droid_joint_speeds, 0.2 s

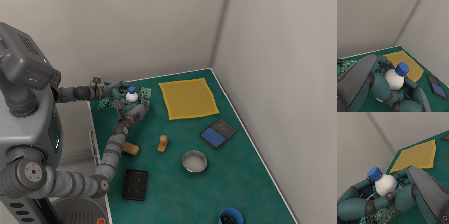R joints 38 -10 -80 69 1 -15 113, 353 334 90, -24 90 -35, 97 26 0, 42, tips 16 17 124, 21 74 125, 4 75 125, -12 76 122, -28 71 109. L joints -45 18 22 135 -8 -30 112, 355 331 116, 85 -30 -44, -34 -94 0, 67, tips 15 -5 125, 21 -87 126, 4 -88 126, -13 -88 122, -28 -90 109. Torso joints 741. Camera 355 -599 1143, 11 63 -77, 99 -10 7

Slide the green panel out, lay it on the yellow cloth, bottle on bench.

[0.00, 0.00, 0.00, 0.00, 0.00, 0.00, 0.00, 0.71, 0.000, 0.000, 0.000, 0.000, 0.000, 0.000, 0.000, 0.000, 0.000, 0.000, 0.000, 0.000, 0.000, 0.000, 0.000, -0.07, -0.02, 0.05, 0.01, 0.01, 0.08, 0.01, 0.30, 0.000, 0.000, 0.000, 0.000, 0.000, 0.000, 0.000, 0.000, 0.000, 0.000, 0.000, 0.000, 0.000, 0.000, 0.000, 0.000]
